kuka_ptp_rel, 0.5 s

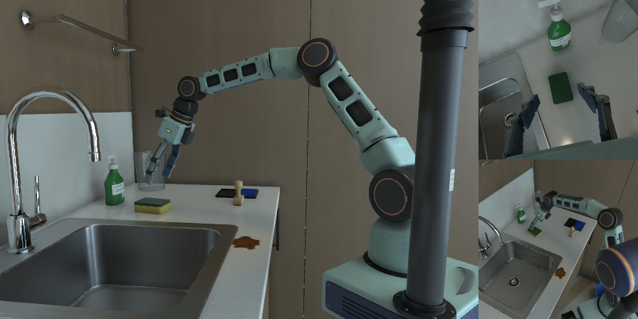R joints 5 36 39 75 -22 51 -2, 661 250 1026, 36 25 -90, 58 -81 1, 92. Torso joints 280. Camera -324 677 1223, 79 -59 -14, -60 -80 0

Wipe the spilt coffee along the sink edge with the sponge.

PTP_REL {A1 0.07, A2 -0.18, A3 0.18, A4 -0.50, A5 0.14, A6 0.65, A7 -0.14}
SET_torso({t1 -33.8})
